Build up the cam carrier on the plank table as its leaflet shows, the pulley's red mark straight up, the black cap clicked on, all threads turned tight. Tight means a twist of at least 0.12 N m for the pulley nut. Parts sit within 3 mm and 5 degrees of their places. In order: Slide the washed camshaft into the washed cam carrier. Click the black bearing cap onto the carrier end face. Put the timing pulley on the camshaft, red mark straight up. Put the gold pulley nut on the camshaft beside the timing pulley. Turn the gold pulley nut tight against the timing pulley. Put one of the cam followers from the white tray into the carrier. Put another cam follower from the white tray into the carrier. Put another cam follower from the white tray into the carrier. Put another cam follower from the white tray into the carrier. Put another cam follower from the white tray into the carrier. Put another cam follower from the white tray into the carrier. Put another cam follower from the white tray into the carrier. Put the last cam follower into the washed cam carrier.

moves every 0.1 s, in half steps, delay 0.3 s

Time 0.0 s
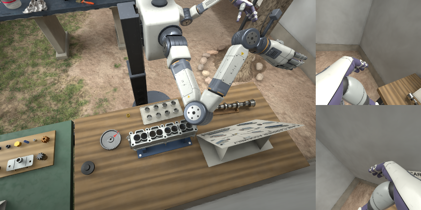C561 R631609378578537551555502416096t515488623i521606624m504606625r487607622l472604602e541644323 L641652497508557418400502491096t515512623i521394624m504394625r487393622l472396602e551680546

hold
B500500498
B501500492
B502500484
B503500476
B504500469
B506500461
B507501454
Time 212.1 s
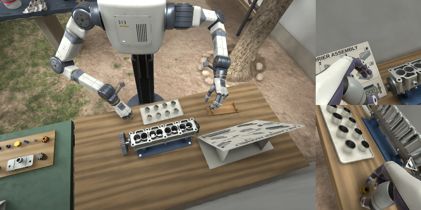C561 R452732363501600500581499441016t515525625i515569626m506543574r490540566l478539559e360673416 L570682358465582455475538589048t515485624i524422626m506422625r490460566l479461559e586645483

Rt500505499i501492499
Rt500506499i501491499
Rt500504499i501493498
Rt501509497i502488496m500500498r500500498l501500498
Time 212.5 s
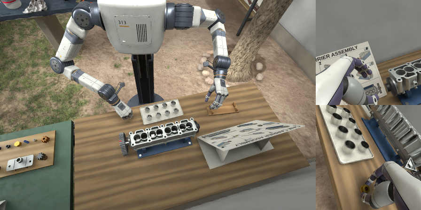C561 R452732363501600500581499441007t515531625i515564627m506543574r490540566l478539559e360673416 L570682358465582455475538589048t515485624i524422626m506422625r490460566l479461559e586645483

Rt501514495i502484494m500500497r500500497
Rm500500497l501500497
Ri502486496m500500497r500500497
Rt501513496m500500497r500500497l501500498
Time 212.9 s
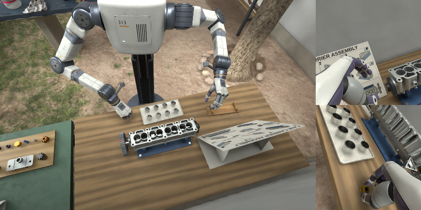C561 R452732363501600500581499441005t515532624i516561626m506543573r490540565l479539558e360673416 L570682358465582455475538589048t515485624i524422626m506422625r490460566l479461559e586645483

Rm500500497r500500497l500500498
hold
R498502501i502486495m500500497r500500497l500500498
R498494501
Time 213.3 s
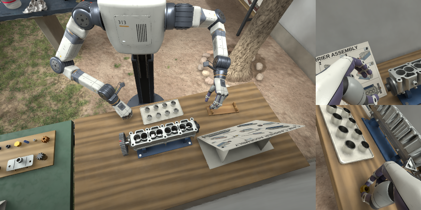C561 R452732363501600500581499441005t515532624i515561626m507544569r490540561l479540556e360673416 L570682358465582455475538589048t515485624i524422626m506422625r490460566l479461559e586645483

R498484501m500500497r500501498l500501498
R499468498
R501458497m500500497r500501499l500501498
R502448499
R501448502m500501498r499501499l500501499
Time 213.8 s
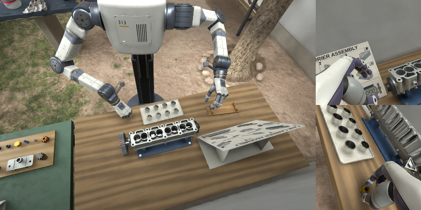C561 R452731363501600500581500441005t515532624i515560626m507544566r490540558l479540553e360673416 L570682358465582455475538589048t515485624i524422626m506422625r490460566l479461559e586645483

R500454500
R500466500
R500480500r500501499
hold
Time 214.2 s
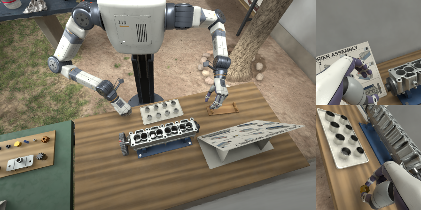C561 R452722363501600500581500441005t515532624i515560626m507544563r490541557l478541551e358671414 L570682358465582455475538589048t515485624i524422626m506422625r490460566l479461559e586645483

hold
hold
R483496484506504491500
R467488469515508482500
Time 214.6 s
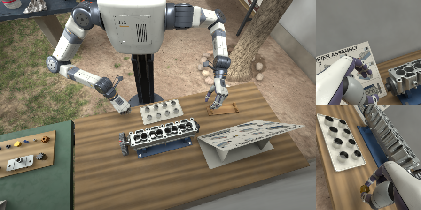C561 R452717363501600500581500441006t515532624i515560626m507545563r490542556l478542551e358670413 L570682358465582455475538589048t515485624i524422626m506422625r490460566l479461559e586645483

R444480447522512470500
R435474436526514463500
R431474430528518457500
R436474429529520456500
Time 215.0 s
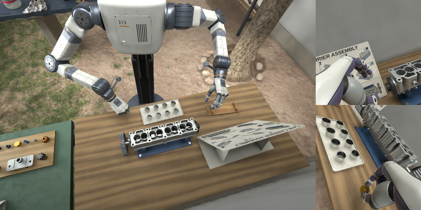C561 R450717361506600504579498439006t515532624i515560626m507545563r490542556l478542551e355667413 L570682358465582455475538589048t515485624i524422626m506422625r490460566l479461559e586645483

R448480431529520456500
R460484431529518456500
R473490432529518456500
R481496434529518456500
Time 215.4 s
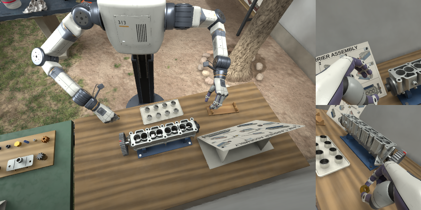C561 R438712349532593519571490430006t515532624i515560626m507545563r490542556l478542551e346656411 L570682358465582455475538589048t515485624i524422626m506422625r490460566l479461559e586645483

R489500436531518455500
R495502438531518455500
R500504439529518456500
R504506437528518457500
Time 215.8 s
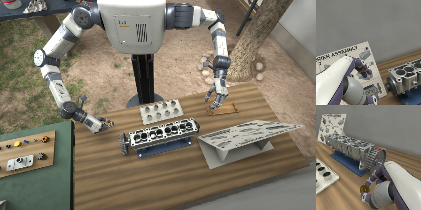C561 R433709336560574530558486420006t515532624i515560626m507545563r490542556l478542551e350660409 L570682358465582455475538589048t515485624i524422626m506422625r490460566l479461559e586645483

R506510438529518459500
R508512436530518458500
R512518436530518458500
R521524438529518459500
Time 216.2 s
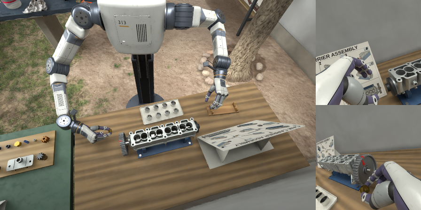C561 R433708324582547534544487411006t515532624i515560626m507545563r490542556l478542551e361669404 L570682358465582455475538589048t515485624i524422626m506422625r490460566l479461559e586645483

R534526449525516464500
R543524462518512472500
R542514481511508484500
R534506498
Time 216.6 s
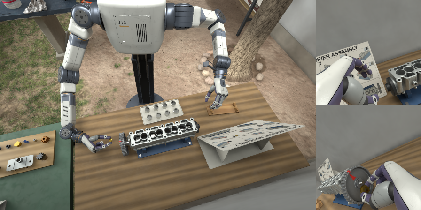C561 R436710312594515530531495405006t515532624i515560626m507545563r490542556l478542551e376676395 L570682358465583455475538589048t515485624i524422626m506422625r490460566l479461559e586646483

R519500505
hold
hold
hold
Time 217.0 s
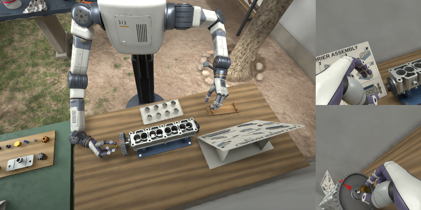C561 R443713307597499525525500403006t515532624i515560626m507545563r490542556l478542551e386678391 L570682358465582455475538589048t515485624i524422626m506422625r490460566l479461559e586646483

R506502501
R508502502
R511502503
R508500502e496498498
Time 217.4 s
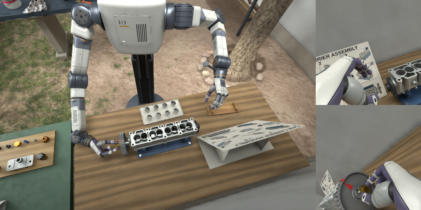C561 R444713307597500524524500403006t515532624i515560626m507545563r490542556l478542551e386679391 L570682358465582455475538589048t515485624i524422626m506422625r490460566l479461559e586645483

R506500501e496498498
Re496498498
hold
hold
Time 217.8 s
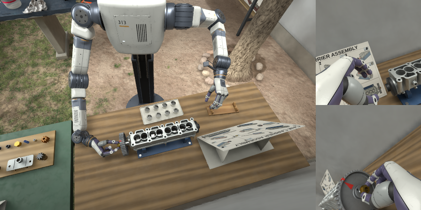C561 R446713308597500525525500403006t515532624i515560626m507545563r490542556l478542551e387679391 L570682358465582455475538589048t515485624i524422626m506422625r490460566l479461559e586645483

hold
R504500502
R507500503
R509500504
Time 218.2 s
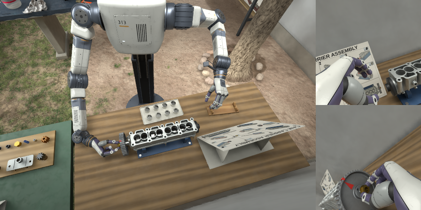C561 R446713308597500525525500403006t515532624i515560626m507545563r490542556l478542551e386679391 L570682358465582455475538589048t515485624i524422626m506422625r490460566l479461559e586645483

R509500504
R509500504
R508500502504500500500
R504502502525500506500
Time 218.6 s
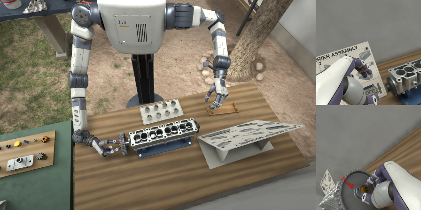C561 R447713308597500524524500403006t515532624i515560626m507545563r490542556l478542551e386679392 L570682358465582455475538589048t515485624i524422626m506422625r490460566l479461559e586645483

R504500502550498512500
R504500502565498519500
R504500502570498518500
R504500502571500520500e441448473
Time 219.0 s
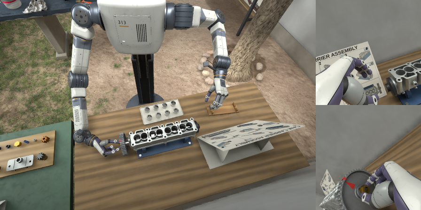C561 R448713308597499524524505403006t515532624i515560626m507545563r490542556l478542551e385679393 L570682358465582455475538589048t515485624i524422626m506422625r490460566l479461559e586645483

R504500502570500518500
R504500502570500518500
R504500502570498518500
R504500502571498520500
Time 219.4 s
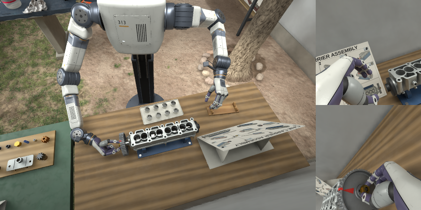C561 R448713308597499525522549415006t515532624i515560626m507545563r490542556l478542551e374672391 L569682358465582455475538589048t515485624i524422626m506422625r490460566l479461559e586645483

R504500502569498521500
R504500502568498519500e517454443
R504500502570498518500
R503498501570498518500
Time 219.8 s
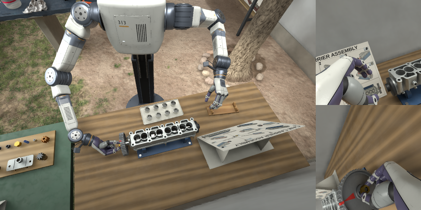C561 R448713308597499524514583446006t515532624i515560626m507545563r490542556l478542551e370662382 L570682358465583455475538589048t515485624i524422626m506422625r490460566l479461559e586646483

R503498501567498518500
R503498501545498512500
hold
hold
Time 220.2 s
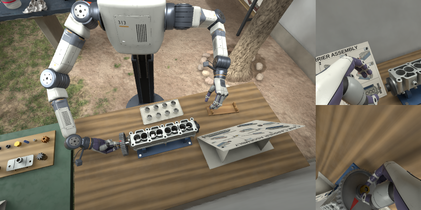C561 R448713309597499524504599489006t515531624i516560626m507545563r490542556l478542551e374655372 L570682358465582455475538589048t515485624i524422626m506422625r490460566l479461559e586646483

hold
R503498501500500500500 Lt500501500i500499500
Lt500506501i499492501m500496501r500501505l500501501
Rt503514496i502488496r500501499 Lt500516501i498485501m499487501r499498527l501502515
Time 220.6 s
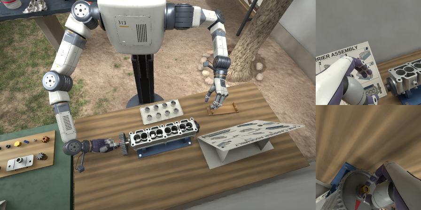C561 R448713309597500525498600509006t514531624i515560626m507545563r490542556l478542551e380653368 L570682358465582455475538589048t515485624i524422626m506422625r490460566l479461559e586646483

Lt500523499i498478499m499478500r498471551l499491538
Lt500520498i498481498m498477499r498444548l494458546
Lr499444527l491438528
Lt500505499r499465505l495450506
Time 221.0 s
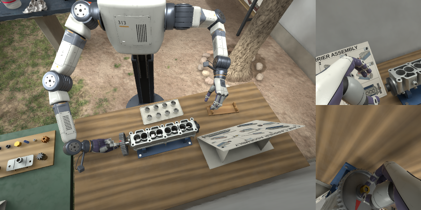C561 R448713309597500525498600509006t514531624i515560626m507545563r490542556l478542551e379653368 L570682358465582455475538589062t515492625i523413627m506416626r489462575l479463563e586646483

Lr500482498l499473493
Lr500490498l500489495
R503500501t501507498i501494498 L491500496t500489501i500515501m500512500r500509499l500511504
R500500500t499500500i500499500 L474502488r500511500l500509504
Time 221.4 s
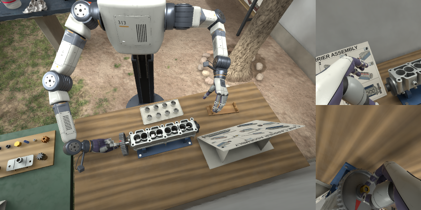C561 R448713309597500525498600509006t515531624i516560626m507545563r490543556l478542551e379653368 L570682358465582455475538589096t515512623i521395624m504394625r488403623l471406607e586646483

Rt500498500i500502500 L450502479499500498500t500486501i500513500m500512500r500511500l501506503
Rt500496500i499504500 L430502470t500488500i500511500m500512500r500511500l501510501
Rt500493500i499509500m500500502r500499502l500499501 L418502466t500488500i500512500m500512500r500511500l500516501
Rm500497504r500497503l501497503 L411502463501500497500t500488500i500512500m500512500r500511500l500514501
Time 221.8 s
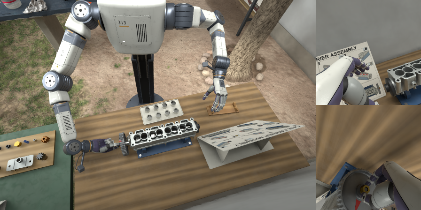C561 R448713309597500525498600509007t515531624i516561626m507545563r490543556l478542551e380653368 L568682357465582455475538589083t515503624i521407626m504403625r488405622l472407608e585648482

Rt500497500i500505500m500500505r500498506l501498505 L410500461t500489500i500512500m500512500r500512500l500512500
Ri500501500m500500506r500499504 L410500461t500490500i500512500m500512500r500512500l500513500
R491500496m499500506l500500502 L409502462499500498500t500491500i500512500m500512500r500513500l500512500
R474500492i500499500m499500505r500500502l500500502 L409502462t500490500m500512500r500513500l500505500
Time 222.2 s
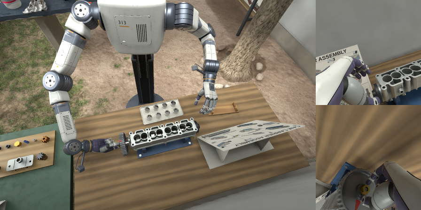C561 R448713309597500525498600509017t515524624i515569626m507544565r490542557l478540552e380653368 L553683351466583455476538589055t515489624i521421625m504417625r488418622l472422609e575666475

R464500491486502499500m500499503 L409502462501500497500t500490500i500506500m500510500r500506500l500503500
R464498491464504499500m500500502r500500502 L409502462t500490500i500504500m500505500r500505499
R475496497445506498500r500500502l501500502 L409502462t500495500m500503500
R483492499437508496500m500501501r500500502e427502557 L410502464499500498500t500499500r500502500e434534442
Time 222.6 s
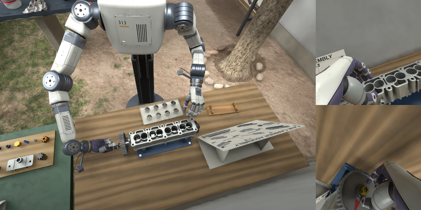C561 R446713308597500525498600509018t515524624i515570626m506543572r490541562l478539556e380653368 L536683344468583455476539589028t515477625i521435626m504433625r488434622l472435609e562681464

R489492502432508497500r500500502l500500502 L410502464t500499500e453526439
R491492501432508497500l500500501 L411502463501502497500e480516433
R491494501432508497500r500500501 L410504461e497512422
R491494501432508497500 L410502461501500497500e501506417
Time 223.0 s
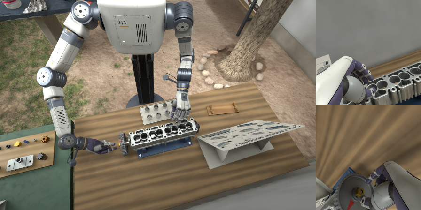C561 R441712307598506521499598478017t515524624i515570626m506543573r490540564l479539559e368654376 L518684336469584455476539589015t515469625i521439626m504439626r488438621l472436609e547690452

R491496501437508496500 L410504464e494506417
R494496501440508497500 L409502462499500498500e493500413
R494498501449508496500 L409502462e497496403
R496498500461506498500 L410502461e500488397
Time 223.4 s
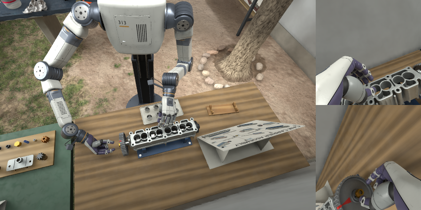C561 R439711307599511512499578438018t515524624i515570626m506544574r490540566l479539560e360657387 L501684329470584456477539589014t515468625i521439626m504439625r488438622l472436609e544693437

R496500500478504499500 L411502463501500497500e496482394
R499500498490502499500 L411502463e490474391
L411502463e472476405
R500500500 L411504463e447482429
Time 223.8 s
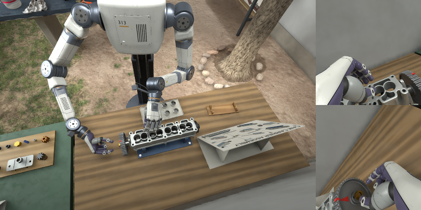C561 R438711306599513503496552415018t515524624i515570626m506544574r490540566l479539560e360665397 L483685322471584455477540589014t515468625i521439626m504439625r488438622l472436609e543693419

L418508466502502499500e437490454
L432514474e443494472
L456522482e464498487
L479522492
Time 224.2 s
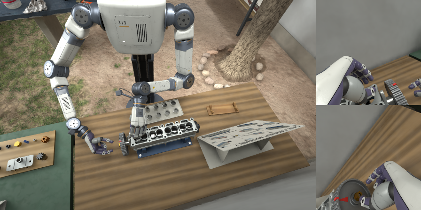C561 R438711306599513502496549413018t515524624i515570626m506544574r490540566l479539560e361666399 L466685315472585455478540589014t515468625i521439626m504439625r488438622l472436609e538688401

L493522497
L500520500
L500518500
L500516500
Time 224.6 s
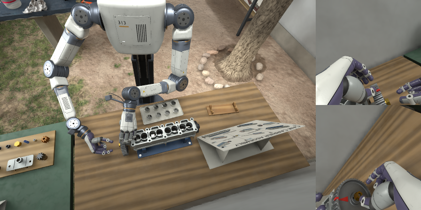C561 R438711306599512502496549413018t515524624i515570626m506544574r490540566l479539560e360666399 L456689311472585456479539589014t515468625i521439626m504439625r488438622l472436609e530688398

L500516500
L500516500499500498500
L502518499
hold
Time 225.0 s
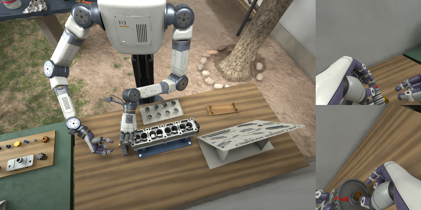C561 R438710306599513502496549413018t515524624i515570626m506544574r490540566l479539560e360666399 L456692311472585456479539589013t515467625i521439626m504439625r488438622l472436609e530688399

Lt498505501
Lt498507502
Lt497509502
Lt497510502
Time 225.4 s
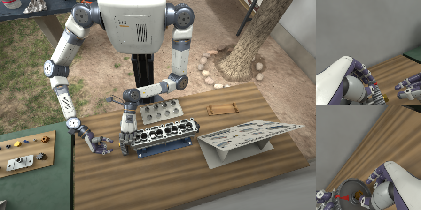C561 R438710307599513502496548413018t515524624i515570626m506544574r490540566l479539560e361666399 L456693311472585455479540589008t517462623i521439626m504439625r488438622l472436609e530688400

Lt497511502
Lt496511503
R500502496 Lt496512503
Lt496513503
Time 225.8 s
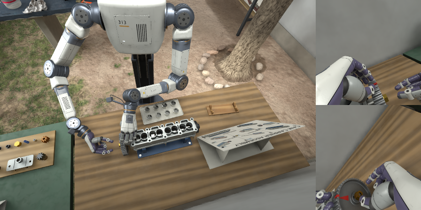C561 R438710307599513502496549413018t515524624i515570626m506544574r490540566l479539560e361666399 L456693311472585455479540589008t517462623i521439626m504439625r488438622l472436609e530688400

hold
R501502497 Lt495513502
Lt495514502
Rt501501500
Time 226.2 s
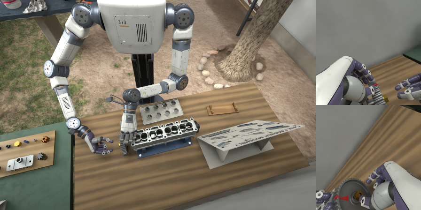C561 R438710306599513502496549413018t515524624i515570626m506544574r490540566l479539560e361666399 L456693311472585455479540589010t516464624i521439626m504439625r488438622l472436609e530688400

Rt515506500i500507500m500499504r500499501 Lt495513502
Rt540525492i499537496m498509530r500498515l500499504 Lt495512502
Rt550544477i507561482m496551551r496523547l497507529
Rt535558461i511559473m494596532r493575548l487542544 Lt495511502
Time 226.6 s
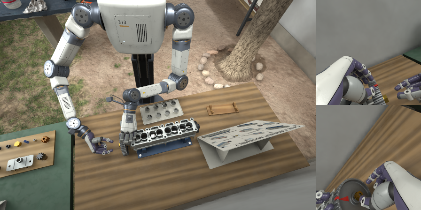C561 R438710307599513502496548413017t515524624i515570626m506544574r490540566l479539560e361667399 L456693311472585455479540589013t516467624i521439626m504439625r488438622l472436609e530688400

Rt501559455i509535477m500593500r492604512l479576524
Rt489538470i506514488r496580484l484574496 Lt494511502
Rt490517486i503505496m503517487r500525487l494537487
Rt495501501i498491509m501500499r501501498l499511491 Lt494510501
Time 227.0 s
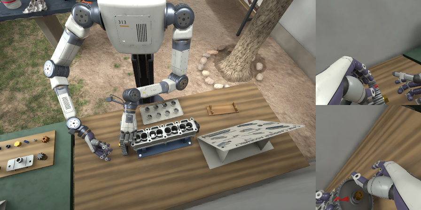C561 R438710307599513502496548413030t569565604i520628611m502593627r486564615l475547591e361667399 L456692311472585455479540589014t516468624i521439626m504439625r488438622l472436609e530688400

Rt497486510i491462526m499458517r501474515l500496503
Rt489472514i490430528m500412502r504433510l507461513
Rt479460508i495422514m502408465r506409476l516427495
Rt469456498i500447502m503444454r506433450l516432467
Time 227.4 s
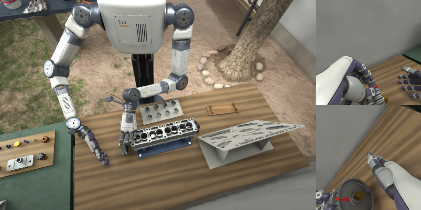C561 R438710307599513502496548413026t559602575i526640601m504646609r483636605l459617591e361667399 L456692311472585455479540589014t515468625i521439626m504439625r488438622l472436609e530688400

Rt477471495r503472456l505463461
Rt486482496i500494499l505492474
Rt494495496m500499494r500499493l504500493
R502502499t498498498i500497499m500500495r500500496l501500495 Lt494509501
